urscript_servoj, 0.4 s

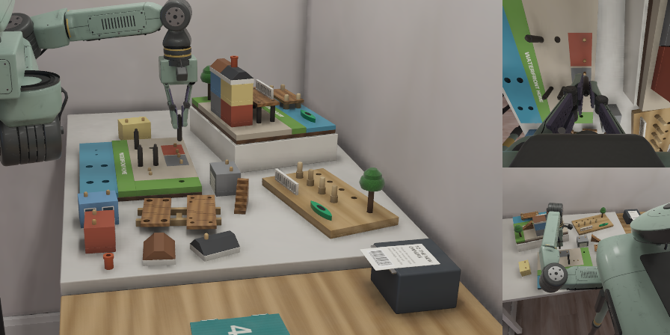R joints -102 107 76 110 69 96 79, 548 301 118, 1 0 -100, 100 -1 1, 10. Torso joints 579. Base. Camera 337 -1395 645, 21 91 -36, 98 -22 2
servoj([-1.7716, 1.8591, 1.3255, 1.9209, 1.2112, 1.6831, 1.3771])
rq_move(234)
set_torso([0.579])
set_base([0.000, 0.000, 0.0000])

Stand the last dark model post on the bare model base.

servoj([-1.9260, 1.8193, 1.3428, 1.8880, 1.2640, 1.6991, 1.5642])
rq_move(239)
